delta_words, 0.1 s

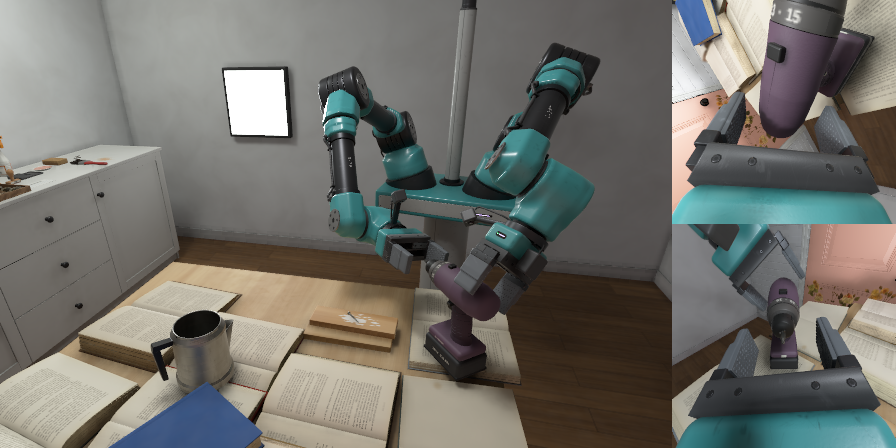R 158 370 656, 40 -1 -92, -90 -18 -39, 73. L 225 359 530, -58 77 -26, 70 64 32, 86. Camera 572, -1 40 91, 100 2 0

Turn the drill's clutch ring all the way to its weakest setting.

R right 5 near 10 tipaway 0 L left 8 down 10 near 4 tipaway 0
